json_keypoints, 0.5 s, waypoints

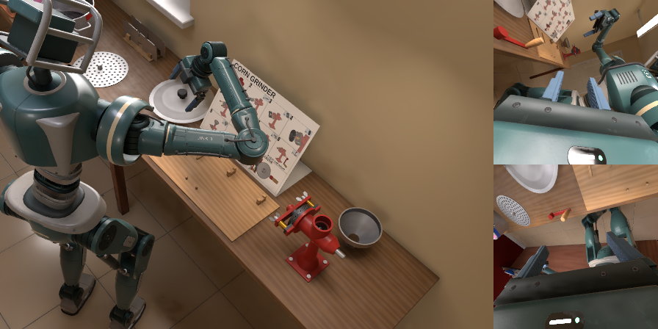R 354 -214 1095, -6 47 -88, -56 -75 -36, 110. L 278 250 993, 1 -100 0, -52 -1 86, 46. Base. Camera -685 -748 2154, 62 17 -76, 38 -92 10
{"right": {"points": [361.1, -269.6, 1201.4, 390.8, -165.1, 1118.7, 317.7, -262.1, 1072.2]}, "left": {"points": [276.7, 370.3, 993.1, 261.5, 250.2, 1021.4, 295.5, 250.5, 965.2]}, "base": [0.0, 0.0, 0.000]}

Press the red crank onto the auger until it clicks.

{"right": {"points": [352.0, -148.8, 1197.0, 378.1, -85.5, 1078.9, 321.8, -202.6, 1075.3]}, "left": {"points": [276.7, 370.4, 992.5, 261.5, 250.2, 1020.9, 295.5, 250.6, 964.6]}, "base": [0.0, -0.2, 0.000]}
